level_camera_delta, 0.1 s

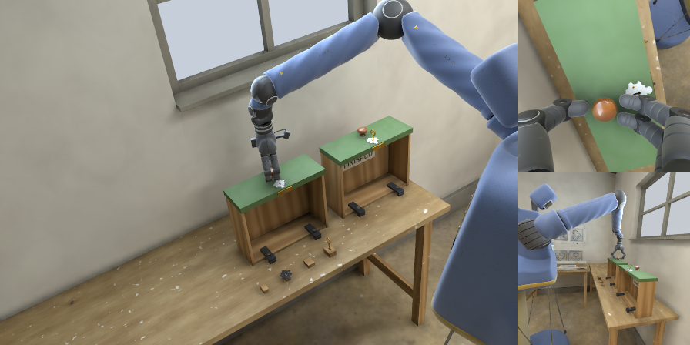R -101 973 1392, 0 100 0, 12 0 -99, 44, tips 0 -34 159, 15 33 160, -15 32 160. Base. Camera 1268, -8 57 82, 99 15 0

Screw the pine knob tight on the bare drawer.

R500500499500446500499t500500500i500500500m500500500 B500500500
